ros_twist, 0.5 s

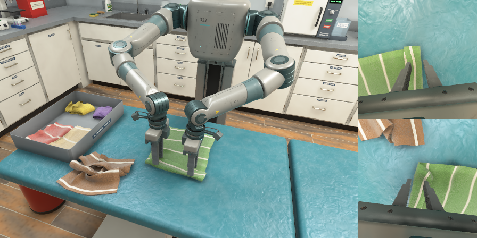R 704 -80 48, 3 -1 -100, -100 0 -3, 36. L 713 71 48, 2 0 -100, 100 0 2, 36. Base. Camera 1355 207 724, -79 -24 -56, -31 95 3

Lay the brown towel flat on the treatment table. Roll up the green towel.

right_twist: {linear: {x: 0.001, y: 0.000, z: -0.025}, angular: {x: 0.02, y: 0.06, z: 0.00}}
right_gripper: {position: 0.036}
left_twist: {linear: {x: 0.002, y: -0.001, z: -0.026}, angular: {x: 0.00, y: 0.06, z: 0.00}}
left_gripper: {position: 0.036}
cmd_vel: {linear: {x: 0.000, y: 0.000}, angular: {z: 0.000}}
